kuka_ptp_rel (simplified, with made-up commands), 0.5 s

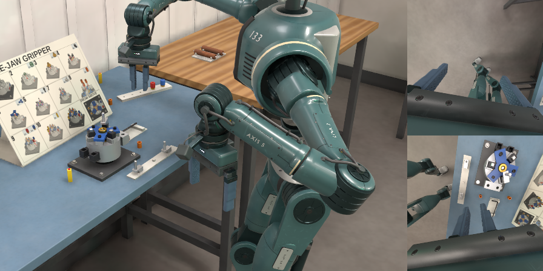R joints 102 36 -97 107 -81 86 -11, 429 -117 236, 1 1 -100, 99 -14 1, 22. L joints -44 66 64 135 91 -115 61, 231 420 238, -1 -1 -100, 58 -82 0, 110. Torso joints 482. Base. Camera 273 1456 945, -2 -87 -48, -100 1 3

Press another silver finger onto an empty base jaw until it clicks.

R: PTP_REL {A1 -9.88, A2 5.69, A3 -8.90, A4 14.99, A5 -16.91, A6 -9.55, A7 31.76}
L: PTP_REL {A1 0.01, A2 -0.06, A3 0.06, A4 0.06, A5 0.02, A6 -0.06, A7 0.00}
